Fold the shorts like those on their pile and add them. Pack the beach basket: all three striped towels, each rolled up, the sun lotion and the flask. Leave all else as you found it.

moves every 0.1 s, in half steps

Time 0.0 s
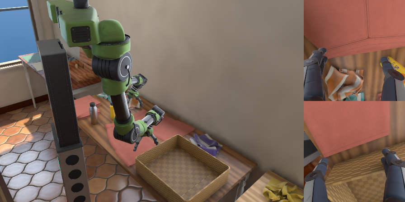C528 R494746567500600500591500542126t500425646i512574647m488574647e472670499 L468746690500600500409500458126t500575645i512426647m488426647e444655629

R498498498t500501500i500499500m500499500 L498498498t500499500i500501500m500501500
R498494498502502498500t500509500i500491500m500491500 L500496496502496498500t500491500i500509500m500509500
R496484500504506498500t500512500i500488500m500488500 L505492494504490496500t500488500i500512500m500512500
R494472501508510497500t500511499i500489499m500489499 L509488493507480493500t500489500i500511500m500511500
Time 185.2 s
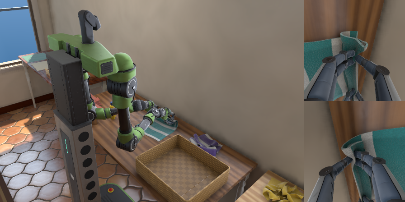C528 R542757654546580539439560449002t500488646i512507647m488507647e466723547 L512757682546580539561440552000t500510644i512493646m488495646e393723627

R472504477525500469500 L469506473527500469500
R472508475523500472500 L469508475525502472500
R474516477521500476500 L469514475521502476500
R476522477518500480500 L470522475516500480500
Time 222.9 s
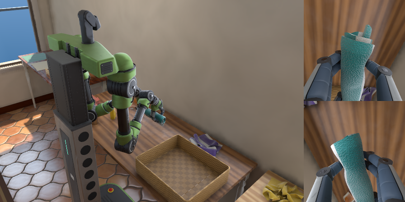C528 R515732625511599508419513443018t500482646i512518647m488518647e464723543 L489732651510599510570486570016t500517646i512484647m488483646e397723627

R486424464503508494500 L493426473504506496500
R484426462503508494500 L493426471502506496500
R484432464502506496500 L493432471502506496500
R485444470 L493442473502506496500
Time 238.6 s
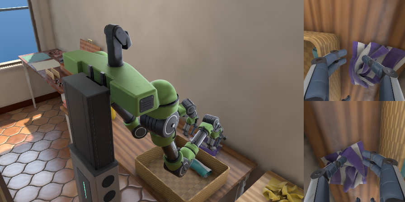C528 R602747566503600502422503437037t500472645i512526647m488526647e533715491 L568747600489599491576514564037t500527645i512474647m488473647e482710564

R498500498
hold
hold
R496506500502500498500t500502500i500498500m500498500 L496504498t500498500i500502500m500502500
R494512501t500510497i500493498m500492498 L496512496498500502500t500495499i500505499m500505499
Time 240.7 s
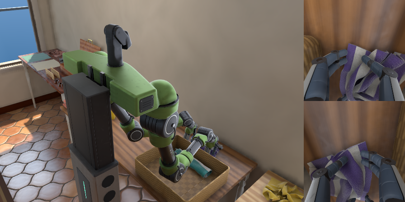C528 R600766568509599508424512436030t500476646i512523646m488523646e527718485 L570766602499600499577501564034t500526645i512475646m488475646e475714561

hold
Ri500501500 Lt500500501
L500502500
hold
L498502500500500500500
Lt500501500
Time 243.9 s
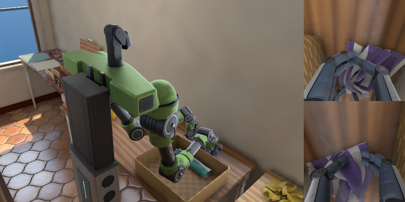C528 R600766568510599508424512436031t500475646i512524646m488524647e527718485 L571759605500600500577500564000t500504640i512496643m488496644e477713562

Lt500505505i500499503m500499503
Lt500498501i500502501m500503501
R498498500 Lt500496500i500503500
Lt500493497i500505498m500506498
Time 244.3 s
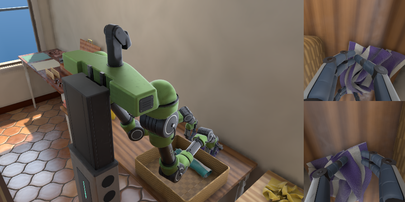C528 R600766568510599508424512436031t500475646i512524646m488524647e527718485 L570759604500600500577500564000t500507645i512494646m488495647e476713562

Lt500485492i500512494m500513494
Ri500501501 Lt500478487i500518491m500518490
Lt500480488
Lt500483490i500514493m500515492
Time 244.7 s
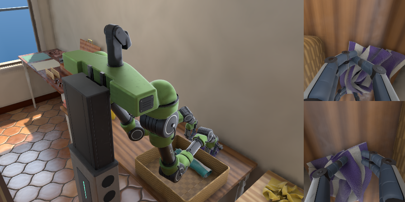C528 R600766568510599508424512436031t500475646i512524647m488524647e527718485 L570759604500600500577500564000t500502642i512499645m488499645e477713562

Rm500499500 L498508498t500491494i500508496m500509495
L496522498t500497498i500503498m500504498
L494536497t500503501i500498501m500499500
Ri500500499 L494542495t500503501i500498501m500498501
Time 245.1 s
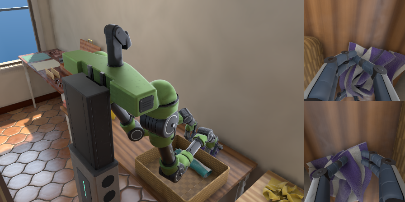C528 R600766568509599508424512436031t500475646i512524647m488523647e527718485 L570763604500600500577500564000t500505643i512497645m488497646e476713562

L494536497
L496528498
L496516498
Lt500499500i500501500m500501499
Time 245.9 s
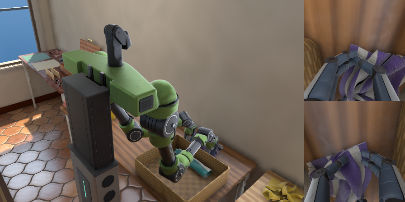C528 R600766568509599508424512436031t500475645i512524646m488523646e527718485 L569767603500600500576500564000t500502642i512499644m488499644e474714561

L480500484498500504500
Rm500499500 L478500482
Rt500504499i500497499m500496499 L478502482498500504500
Rt500508498i500494499m500493498 L480502482
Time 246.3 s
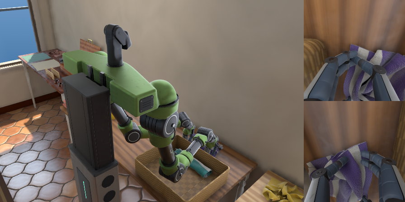C528 R600766568509599508424512436028t500477644i512523646m488521646e527718485 L566767600498600499576502564000t500501642i512499644m488500644e472715560

Rt500509498i500493499m500493498 L485500486
R500500498t500505499
Rt500501500i500498500m500498500
Rt500499501m500500501
Rt500498502i500501501
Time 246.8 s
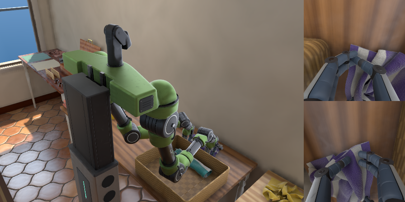C528 R600766568509599508424512436018t500482644i512518646m488517645e527718485 L564767599498600498576503564000t500501642i512499644m488500644e471716559

Rt500497502i500502501m500501501
Rt500498501i500501501
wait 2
R498498500t500498500i500502500m500502500 L502500502502500498500t500491495i500506496m500507496
R496496498t500495501i500504500m500505501 L506498503505500494500t500508501i500491501m500491501
R494496497498500502500t500493501i500506500m500507501 L508496505507500493500t500521503i500482502m500479502
R494496495498500504500t500494501 L506496505507500491500t500522504i500483502m500479502
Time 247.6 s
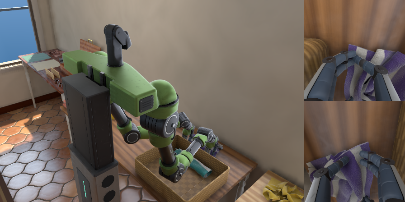C528 R600766568509599507424512436027t500478645i512522646m488521647e526718485 L565767600500600500576500564000t500509643i512493645m488493645e470716559

R494498495498500504500t500495500m500504500 L506498505507500491500t500518503i500479502m500478502
R494498495498500504500t500496500 L504498504507500491500t500512501i500482501m500483501
L506500505507500491500t500508500i500485500m500487500
R496500498 L506500505t500503500i500490500m500491500
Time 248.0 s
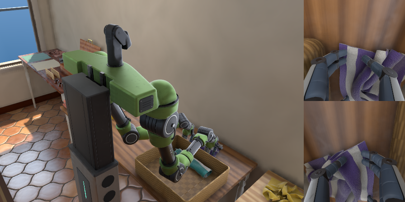C528 R599766567507600506424509436035t500473645i512524646m488525647e527718485 L566766601505600504576494564038t500528646i512473646m488473646e469717558

L506500505505500494500t500495499i500501500m500501500
R498502500t500501500i500499500m500498500 L505500507502500498500t500486496i500511499m500511499
R498502500t500505499i500496499m500496499 L507500507500500500500t500478492i500519496m500519496
R498502500t500509498i500494499m500493498 L507502507495500506500t500478491i500520495m500520495
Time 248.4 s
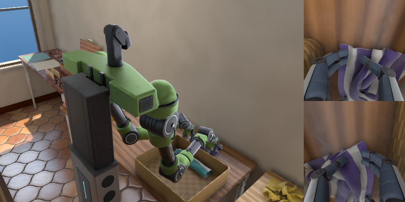C528 R599766567507600506424509436033t500473645i512523646m488523646e527718485 L567766601506600505576492564019t500516642i512480644m488480645e469717558

Ri500494499 L507500507493500507500t500487496i500513497m500513497
R498502498t500504500i500497500m500497500 L506500505491500509500t500499502i500504501m500503501
L502500502493500507500t500505504i500499502m500498502
Rt500499501 Lt500505504i500498502m500498502
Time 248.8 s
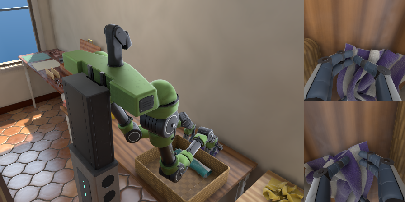C528 R599766567507600506424509436022t500480644i512519646m488519645e527718485 L569767602502600501576498564001t500507640i512489644m488489643e473715560

Lt500505504i500498502m500498502
Lt500504503i500498502m500497502
Rt500499501i500501501 Li500498501
Rm500501501
Rt500503499i500497499m500497499 Lt500497499i500502500m500503500
Rt500512496i500490497m500490497 Lt500489495i500509497m500509497
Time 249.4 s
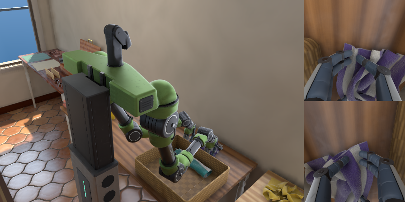C528 R599766567507600506424509436022t500479645i512519646m488518646e527718485 L569767603501600500576499564007t500512644i512487645m488487645e474715560

Rt500520491i500484494m500484494 L500502500t500482490i500515494m500515494
Rt500520491i500484494m500484494 Lt500483491i500514494m500514494
R498500500t500514494i500488496m500488496
Ri500492498m500491498
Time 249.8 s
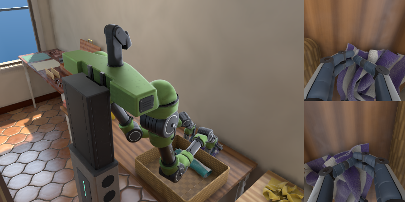C528 R599766567507600506424509436000t500497638i512504641m488505642e527718485 L569767603501600500577499564000t500506641i512492644m488492644e474715561

Rt500507498i500492498m500491498 Li500513495
Rt500508497m500491497
Rt500509497i500491497m500490496 Lm500512495
Rt500510496
Ri500490496m500489495 Lt500485492
Rt500511495
Ri500489495m500488495 Li500513494
hold
Rt500512494
Ri500489495m500487494
hold
Ri500488494
Rt500513493
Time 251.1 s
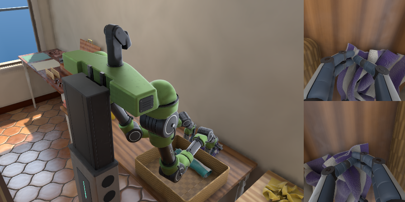C528 R599766567507600506424509436000t500498641i512502644m488503644e527718485 L569767603501600500576499564000t500506642i512492644m488493644e474715561

R500494498 L498494500
R500484498i500488494m500487493 L498484500
R502470498498502502500 L498468500
R502452498 L500450500
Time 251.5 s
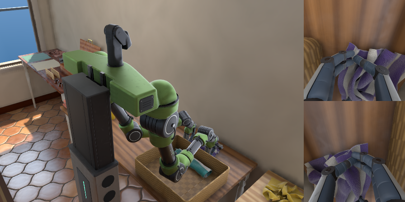C528 R599764567507600505423508436000t500498641i512502644m488503644e527718485 L569764603501600500576499564000t500506642i512492644m488493644e474715561

R502438498498504502500 L500436500502500498500
R502432498498504502500 L500430500502500496500
R502428500 L500428500504500496500
R502428500500504500500 L498428502504500496500
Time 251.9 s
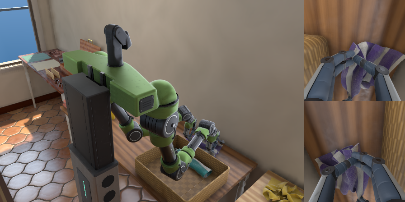C528 R599753567506600504422507438000t500498641i512502644m488503644e529717487 L569753603503600502576497564000t500506642i512492644m488493644e474714561

R500430498500504500500 L500428502504500496500
R502428498500504500500 L498428504502500496500
R500432500i500488494 L498434504502500496500
R500444500500502500500m500487494 L498444504
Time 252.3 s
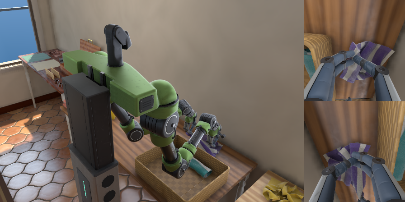C528 R600742567506600504421507439000t500499640i512502644m488502644e531716490 L569742604505600504576494564000t500506642i512492644m488493644e475714561

R500460500 L498460502502500498500
R500476500500502500500
Rt500513493m500487493
Ri500487494
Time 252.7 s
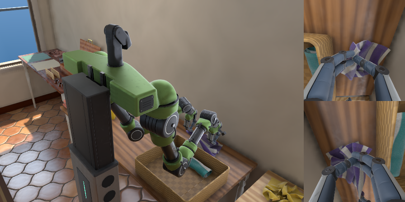C528 R600738567506600504420507440000t500499641i512502644m488502644e532715491 L569739604505600505576493564000t500506642i512492644m488493644e476713561

hold
Rt500509496i500491496m500491496
Rt500503499i500496498m500496498
Rt500497501i500501500m500501500
Rt500494502i500503501m500503501
Rt500495502
B501503500
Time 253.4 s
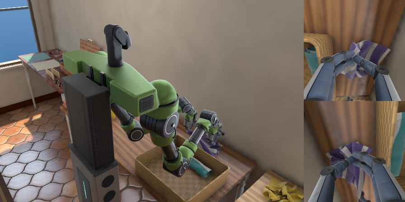C528 R600738567506600504420507440000t500494643i512505645m488504646e532715491 L569739604505600505576493564000t500506642i512492644m488493644e476713561

Rt500499501i500500501m500499500 B502511500
Rt500509496i500493497m500492497 B504523500
Rt500518491i500486493m500486493 B506534500
Rt500519490i500485492m500485492 B509544500
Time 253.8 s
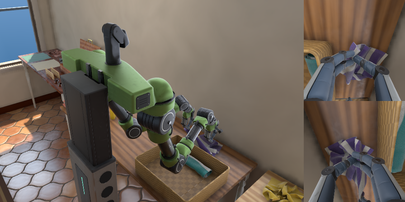C528 R597738573506600505420507440000t500496642i512502645m488502645e528715498 L566739610505600505576493564000t500506642i512492644m488493644e472713569

Rt500510495i500492496m500492496 B510553500
Rt500503499i500497499m500497499 B512560500
Rt500496502i500502501m500502501 L498498500 B512565500
Rt500495502i500503501m500502501 B496479500
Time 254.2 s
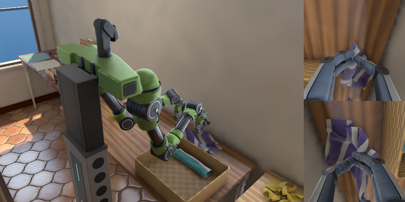C528 R585738595506600504420507440000t500496643i512503645m488503645e516715520 L553739632505600505576493564000t500506642i512492644m488493644e461713590

hold
R511500475i500501500
Rt500499500
Ri500499500
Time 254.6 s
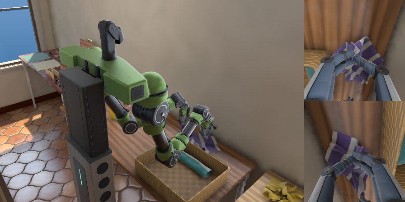C528 R594739579504600507420507440000t500493644i512505646m488504646e522716508 L563738615504600507576492564000t500506642i512492644m488493644e467713579

Rt500501500
hold
Ri500499500m500499500
hold
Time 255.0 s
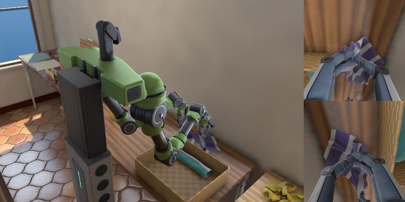C528 R587738588507600503421507440000t500493644i512504646m488504646e522715509 L556739625506600503576493565000t500506642i512492644m488493644e466714578

Rt500501500
R513500475 L513494475 B499496499
hold
hold
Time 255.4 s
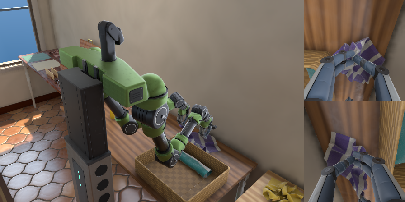C528 R590738583506600505420507440000t500493644i512504646m488504646e521715508 L559739620505600505576493564000t500506642i512492644m488493644e466713578

hold
L493502511
Rt500504498i500496498m500496498
Rt500513494i500489495m500490495
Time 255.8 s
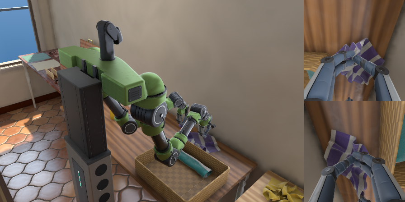C528 R589738585506600504420507440000t500494644i512503646m488503646e522715509 L558739622505600504576493564000t500506642i512492644m488493644e466714578

Rt500517490i500486492m500486492
Rt500510495i500492496m500492496
Rt500503499i500497499m500497499
Rt500497502i500502501m500501501
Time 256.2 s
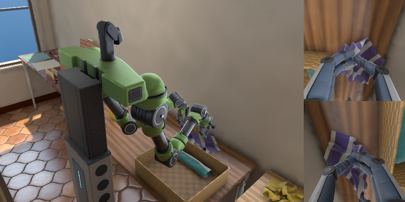C528 R589738584506600504420507440000t500497643i512502645m488502645e522715508 L558739621505600505576493564000t500506642i512492644m488493644e466714578

Rm500501501 B500501500
B502508500
B504519500
B507532500
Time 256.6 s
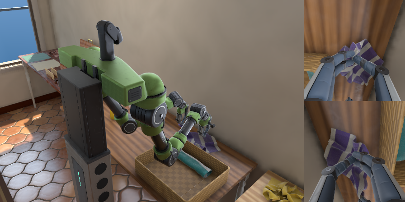C528 R588738587506600505420507440000t500495644i512504646m488503646e520715511 L557739624505600505576493564000t500506642i512492644m488493644e464714581

Ri500499500 B509544500
Rm500499499 B511554501
Rt500501500 B512561501
B513565501
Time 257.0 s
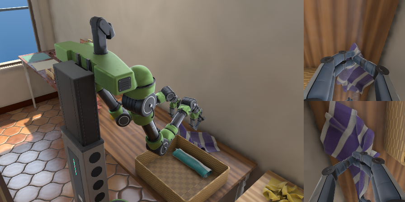C528 R576738609506600504421507440000t500495644i512504646m488503646e510715530 L545739646505600505576493565000t500506642i512492644m488493644e454714600

B513567500
B513566501
B513563501
B512558501
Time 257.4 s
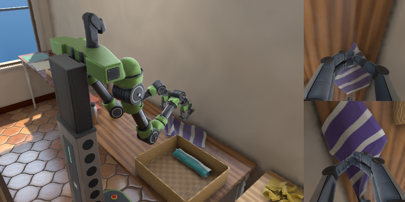C528 R563738634506600504421507440000t500495644i512504646m488504646e497715554 L531739671505600505576493565000t500506642i512492644m488493644e441714624

B510551500
B508541500
B506529501
B503516501
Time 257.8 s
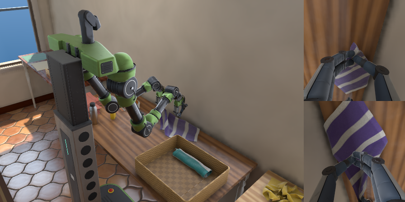C528 R555738648506600504421507439000t500495644i512504646m488504646e488715570 L523739685506600504576493565000t500506642i512492644m488493644e432714640

hold
hold
hold
hold
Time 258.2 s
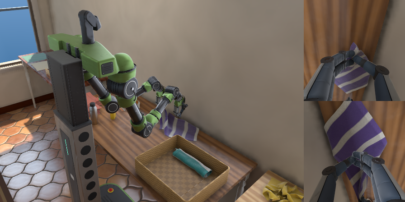C528 R555738647506600505421507440000t500495644i512504646m488504646e487715571 L524739684505600505576493565000t500506642i512492644m488493644e431714641

hold
hold
hold
hold
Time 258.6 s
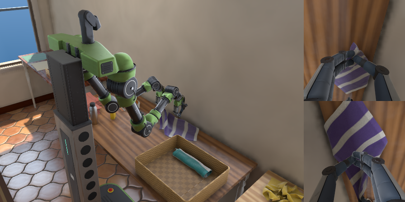C528 R555738648506600504421507439000t500495644i512504646m488504646e487715572 L523739685505600505576493565000t500506642i512492644m488493644e431714641

hold
hold
hold
hold
R488498501502504498500t500499500m500499500 L491504505
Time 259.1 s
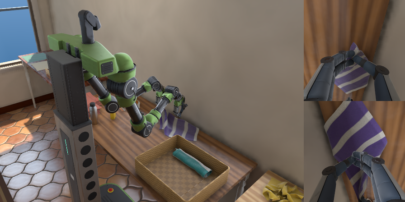C528 R555738648506600504421507439000t500495644i512504646m488504646e487715572 L523739685505600505576493565000t500506642i512492644m488493644e431714641

R476498499502508496500t500494501i500506501m500506501 L485512510502498498500
R458502502505516492500t500484502i500514501m500514501 L474522519502496498500
R447504502505520490500t500483501i500520500m500520500 L467530527502494496500
R439506504507524489500t500483500i500518500m500518500 L465534530502494496500
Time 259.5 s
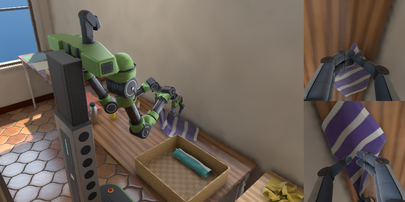C528 R550739648509599506417511445016t500482646i512515647m488515647e483717570 L520742687506600506575492566000t500506642i512493644m488493644e428715641

R439508506507526489500m500512500 L465536528502494496500
R441512506507526489500 L469536525504496496500
R447516508505526488500 L472534521504496496500
R449524509505526488500 L476534518
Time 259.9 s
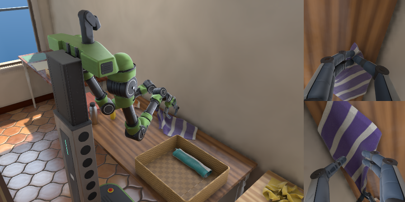C528 R541740649517598508411518458037t500472645i512526647m488526647e477719566 L515748692508599507573489568000t500506642i512493644m488493644e423717640

R451530511503526488500 L476532516502496498500
R451538509503526488500 L478532514502496498500
R455542509503526488500 L481530512502496496500
R463538510505522488500 L485526508502496496500
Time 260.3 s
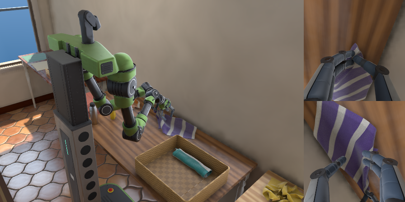C528 R533746651524597507407525472038t500472645i512527647m488527647e473720565 L512753695509599509571488569000t500506642i512493644m488493644e419718639

R471532507503516490500 L489520505
R481520504503510494500 L494510503502498498500
hold
hold
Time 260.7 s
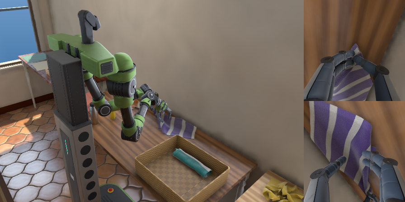C528 R530750652529596506407530480038t500472645i512527647m488527647e471720565 L511756696510599510570486570000t500506642i512493644m488493644e417719639

hold
hold
R492498497500498502500t500505500i500495500m500495500
R486500499497498506500
R476502497497496510500i500495500m500495500
